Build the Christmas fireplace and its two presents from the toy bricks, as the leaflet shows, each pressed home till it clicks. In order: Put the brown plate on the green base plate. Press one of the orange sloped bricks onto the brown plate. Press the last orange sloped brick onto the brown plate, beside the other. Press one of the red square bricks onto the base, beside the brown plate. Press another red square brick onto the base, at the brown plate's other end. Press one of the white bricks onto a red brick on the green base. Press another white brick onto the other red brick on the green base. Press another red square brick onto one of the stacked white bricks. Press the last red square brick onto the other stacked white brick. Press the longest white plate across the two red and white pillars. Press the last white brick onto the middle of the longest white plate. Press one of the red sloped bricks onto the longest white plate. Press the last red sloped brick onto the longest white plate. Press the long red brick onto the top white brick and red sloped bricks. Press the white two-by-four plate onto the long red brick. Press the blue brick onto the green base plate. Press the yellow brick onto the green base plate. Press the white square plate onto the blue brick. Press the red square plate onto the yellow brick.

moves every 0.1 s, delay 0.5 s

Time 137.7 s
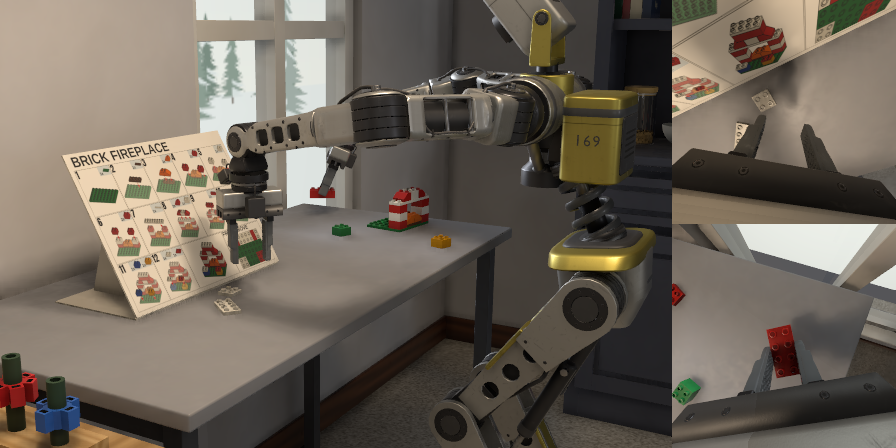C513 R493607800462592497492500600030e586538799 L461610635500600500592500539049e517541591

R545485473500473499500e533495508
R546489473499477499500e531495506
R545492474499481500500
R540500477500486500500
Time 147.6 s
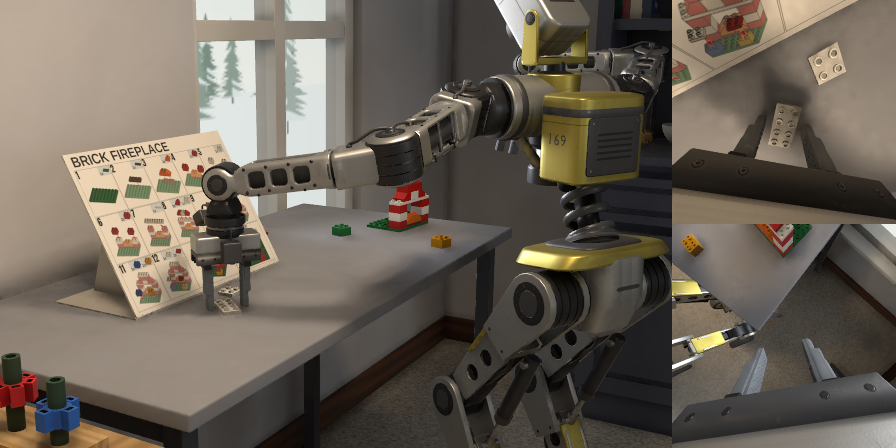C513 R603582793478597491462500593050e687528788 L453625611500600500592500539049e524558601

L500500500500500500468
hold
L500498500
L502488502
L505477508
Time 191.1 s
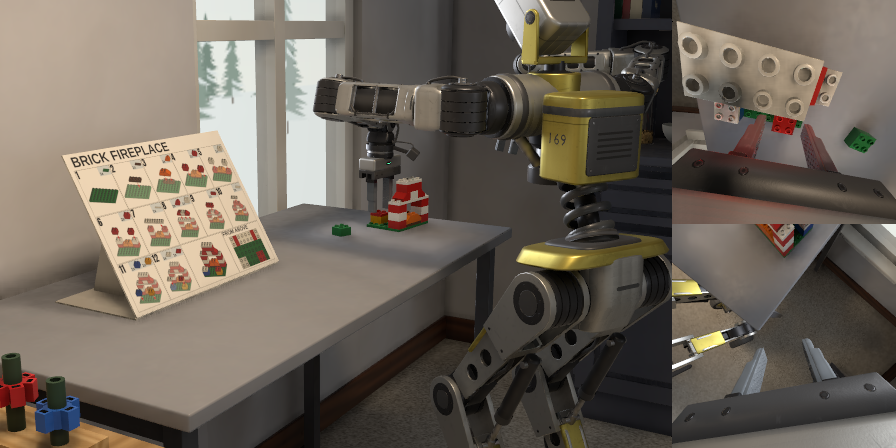C513 R603582793478597491462500593050e687528789 L525612777500600501439500420049e499542711

L497485525500500500500
L497490518
L498494511
hold
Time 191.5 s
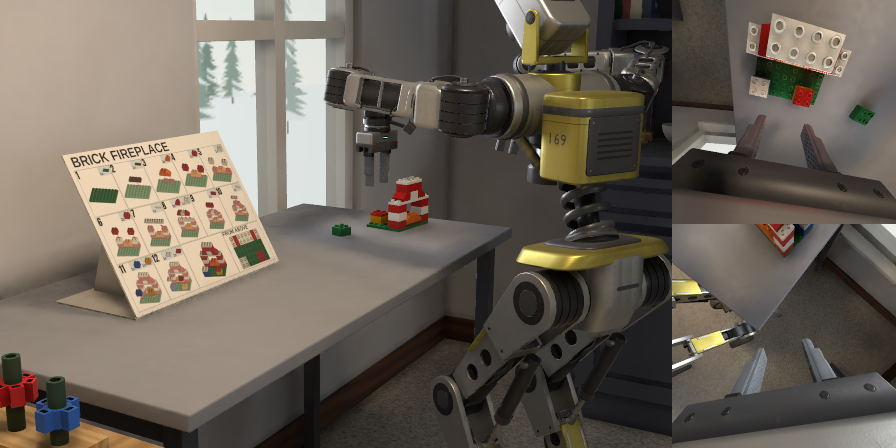C513 R603582793478597491462500593050e687528789 L523599790500600500439500420049e507537719

hold
L499500500
hold
hold
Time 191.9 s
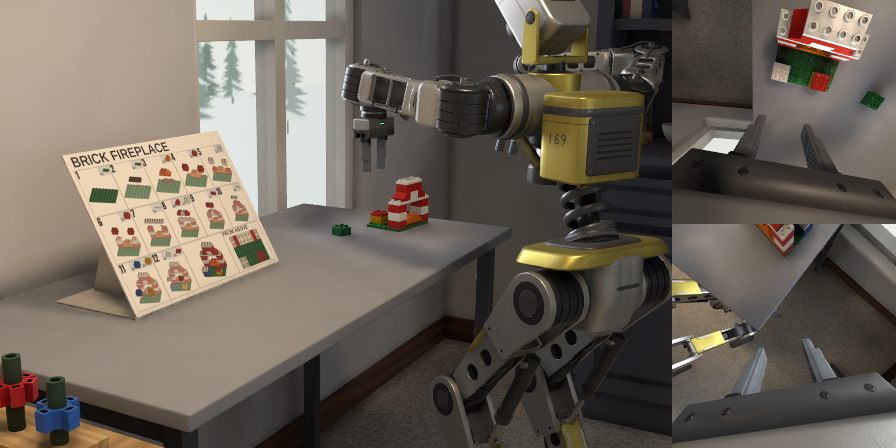C513 R603582793478597491462500593050e687528789 L521594798500600500439500420049e515537726

hold
hold
hold
hold
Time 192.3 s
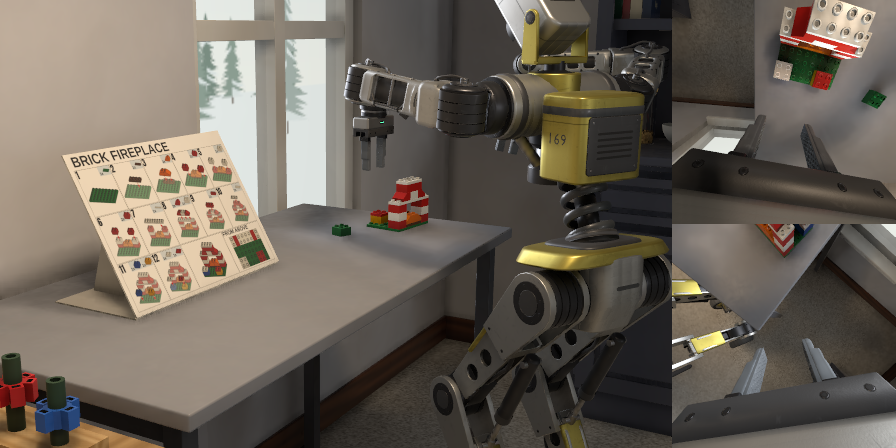C513 R603582793478597491462500593050e687528789 L521593798500600500439500420049e515537726

hold
hold
hold
hold
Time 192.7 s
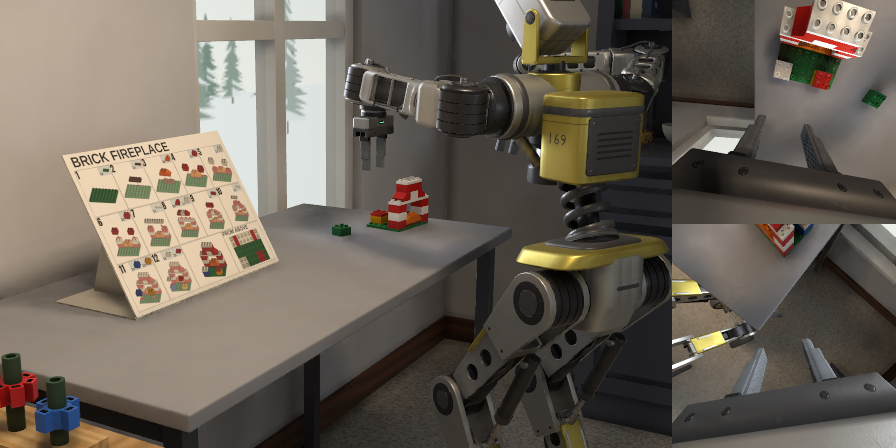C513 R603582793478597491462500593050e687528789 L521593798500600500439500420049e515537726

hold
hold
hold
hold
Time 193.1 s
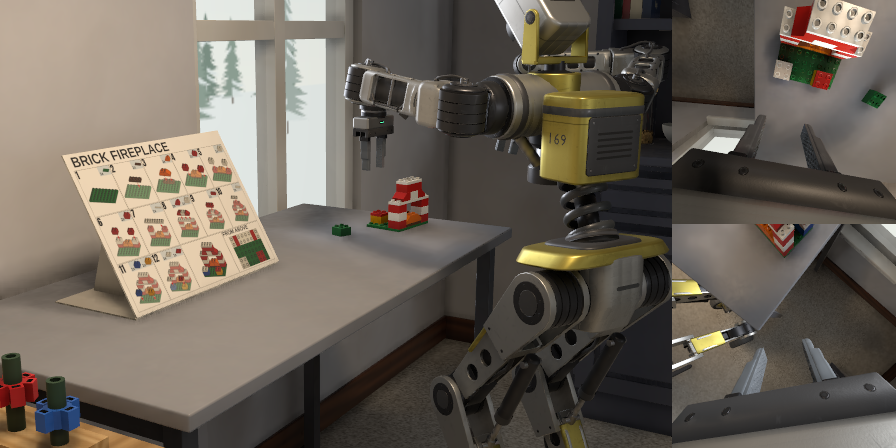C513 R603582793478597491462500593050e687528789 L521593798500600500439500420049e515537726

done
